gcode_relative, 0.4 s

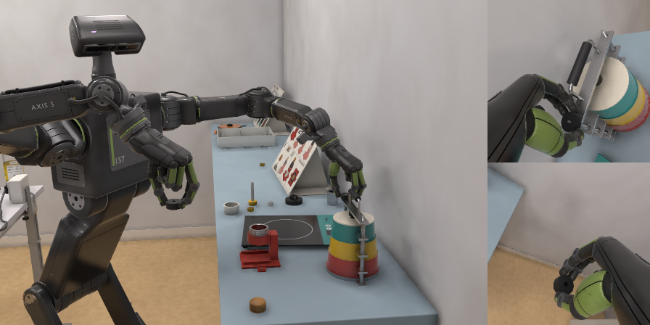R 489 -300 350, 1 -1 -100, 94 35 1, 21, tips 15 27 124, 24 63 126, 7 64 126, -11 43 56, -22 42 51. L 592 320 190, 0 2 -100, -99 13 0, 26, tips 17 -26 124, 24 -66 125, 6 -69 125, -10 -40 64, -21 -39 57. Base. Camera 1086 -1016 664, -51 82 -26, 85 52 -3

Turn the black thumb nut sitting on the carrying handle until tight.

T1 G91 G1 X0.0 Y0.0 Z0.0 A0.0 B0.0 C0.0 S5.8
T1 M100 (thumb) 0.0 -1.3 0.3
T1 M100 (index) 0.4 1.0 0.9
T2 G91 G1 X0.0 Y0.0 Z0.0 A0.0 B0.0 C0.0 S26.6
T2 M100 (index) 0.2 -1.7 0.0
T2 M100 (little) -0.3 0.0 1.6
